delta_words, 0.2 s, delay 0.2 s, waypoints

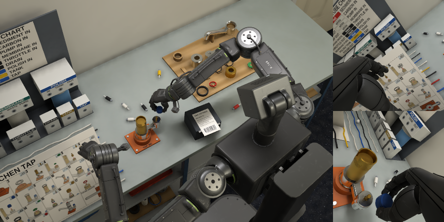R -22 1453 969, 1 100 1, -94 1 34, 21, tips 13 21 105, 20 54 106, 5 55 105, -8 36 48, -18 35 43. L -227 1297 664, 0 100 0, 65 0 -76, 81, tips 13 10 103, 18 -89 104, 3 -90 105, -11 -90 102, -24 -88 86. Base. Camera 1597, 0 83 55, 100 -1 0

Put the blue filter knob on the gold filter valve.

R left 13 down 10 near 20 ccw 3 tipleft 1 close 14t500510498i499494498m500497499r500500500l500500500 L right 1 away 1 tipaway 0 B500501500
